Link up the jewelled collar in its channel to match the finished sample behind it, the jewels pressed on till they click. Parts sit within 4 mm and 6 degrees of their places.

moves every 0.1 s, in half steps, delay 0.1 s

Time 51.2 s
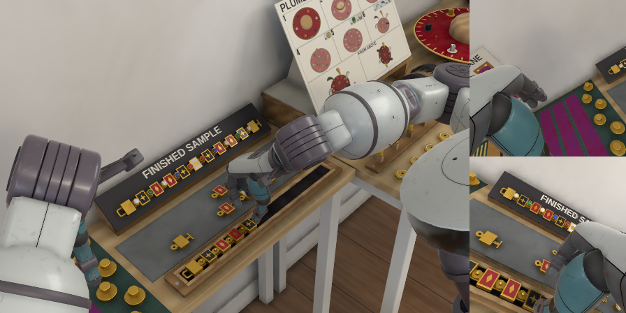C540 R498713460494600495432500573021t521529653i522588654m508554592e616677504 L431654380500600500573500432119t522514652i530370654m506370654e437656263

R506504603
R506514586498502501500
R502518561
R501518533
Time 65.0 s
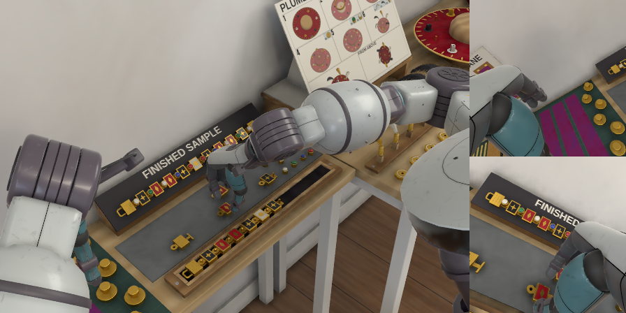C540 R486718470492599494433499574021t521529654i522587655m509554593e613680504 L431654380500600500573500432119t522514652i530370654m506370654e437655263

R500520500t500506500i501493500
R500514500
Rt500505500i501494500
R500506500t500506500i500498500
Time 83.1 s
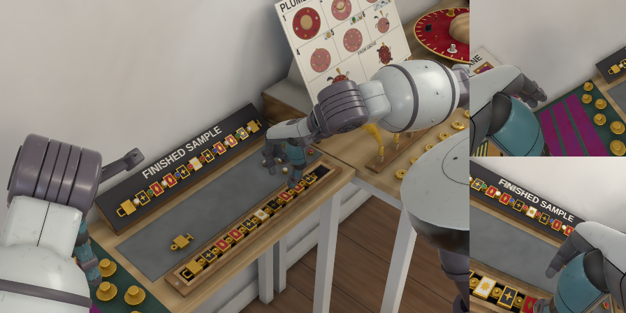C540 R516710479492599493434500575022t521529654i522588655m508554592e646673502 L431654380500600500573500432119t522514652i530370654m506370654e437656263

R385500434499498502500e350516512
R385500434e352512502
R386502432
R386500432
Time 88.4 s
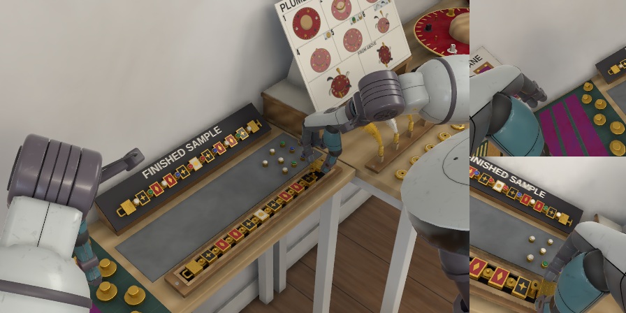C540 R541715496491599493435500576013t521534653i523580655m509555579e679667490 L431654380500600500573500432119t522514652i530370654m506370654e437656263

hold
hold
R500504500500494500500
R500510500500490500500
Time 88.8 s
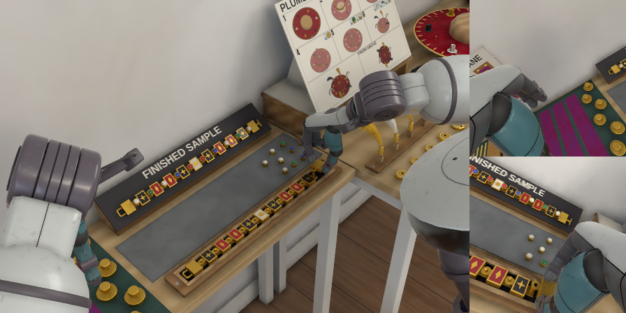C540 R541716497491599493435500576013t521534653i523580655m509555579e679667490 L431654380500600500573500432119t522514652i530370654m506370654e437656263

R500516500
R500516500t501507499i501493498
R500514500t500502500i500498500
R500512500t500499500i500501500
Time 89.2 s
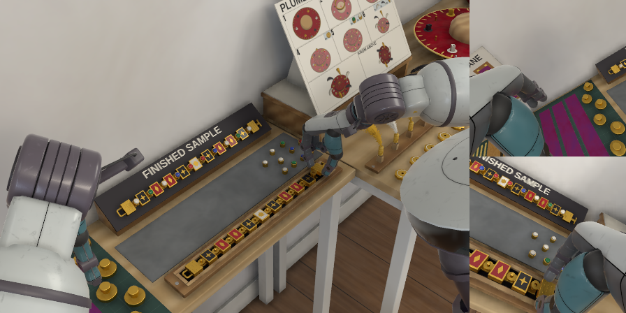C540 R541719497492599492432500573013t521534653i523579655m509555579e680668489 L431654380500600500573500432119t522514652i530370654m506370654e437656263

R500508500
Rt500499500i500501500
Ri500501500
Rt500497500i499503500
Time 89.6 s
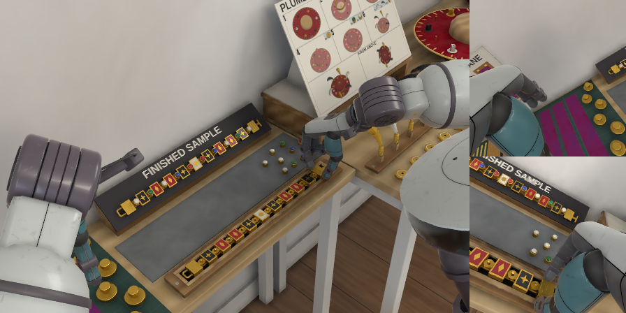C540 R541720497492599492432500573015t521533653i523581655m509555579e680668489 L431654380500600500573500432119t522514652i530370654m506370654e437656263

Rt500495500i499507500m500499504
Rt500496500i499506500m500500507
Rt500499500i499503500m500500507
Rm500500508
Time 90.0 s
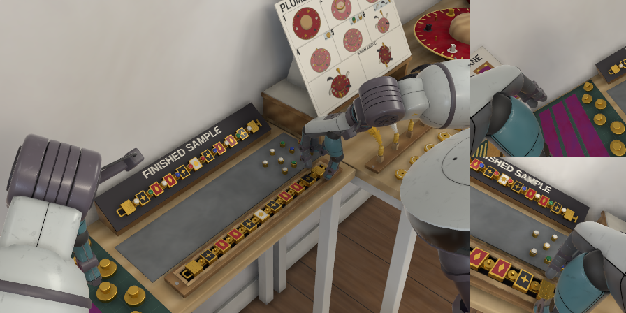C540 R541720497492599492432500573022t521528653i522587655m509555584e680668489 L431654380500600500573500432119t522514652i530370654m506370654e437656263

R500496500i500499499m500500506
R500486500m500499504
R492472508500506500500m500500503
R478462519500520500500
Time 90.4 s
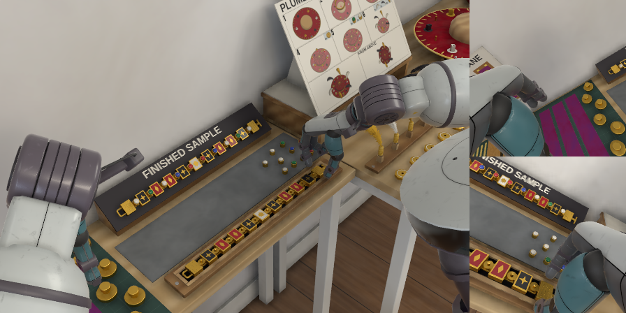C540 R541718497492599493432500573021t521529653i522587654m509554591e680668489 L431654380500600500573500432119t522514652i530370654m506370654e437656263

R463458531500534500500
R450458539500542500500
R456466534501538498500e424504538
R474482518
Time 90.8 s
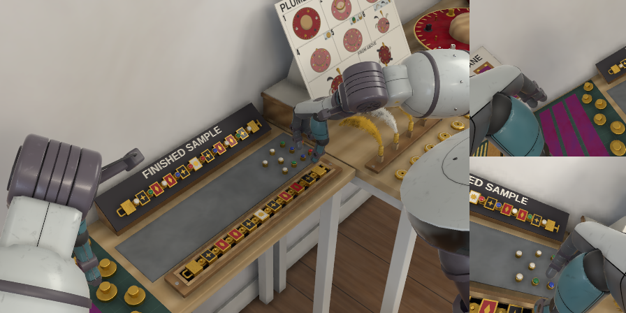C540 R533710503490599494451500587021t521529653i522587654m509554592e670669494 L431654380500600500573500432119t522514652i530370654m506370654e437656263

hold
hold
hold
hold
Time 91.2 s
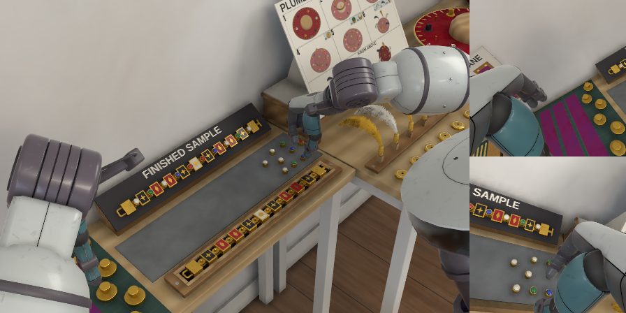C540 R532708504490599495455500590021t521529653i522587654m509554592e664669497 L431654380500600500573500432119t522514652i530370654m506370654e437656263

Rt500495501i499506502
Rt500483502i499519502
Rt500468501i499533500
Rt500464498i500534497
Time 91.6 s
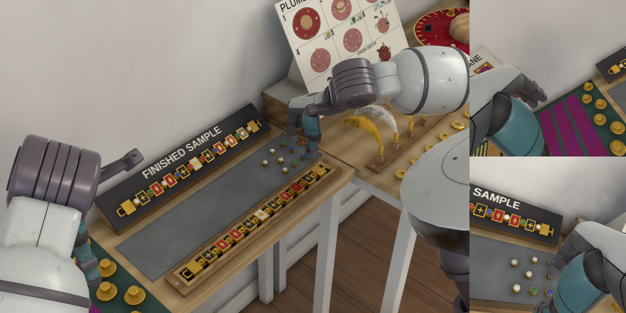C540 R532708504490599495455500589037t521519655i521599657m509554593e663669497 L431654380500600500573500432119t522514652i530370654m506370654e437656263

Rt501473496i501524496
hold
hold
Rt500498500i500501500
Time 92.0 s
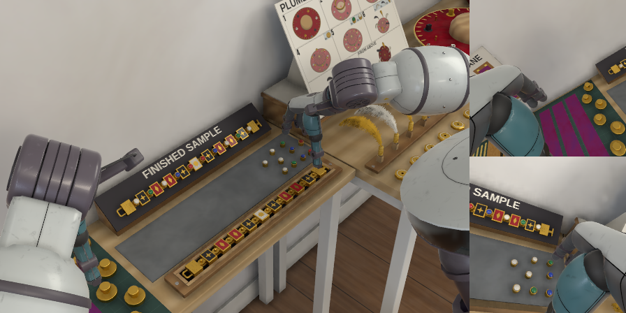C540 R532708504490599495455500589084t522487652i522629653m509554593e663669497 L431654380500600500573500432119t522514652i530370654m506370654e437656263

hold
hold
R498500501500502500500t500508502i500498501
R497500503500504500500t500511502i500495502
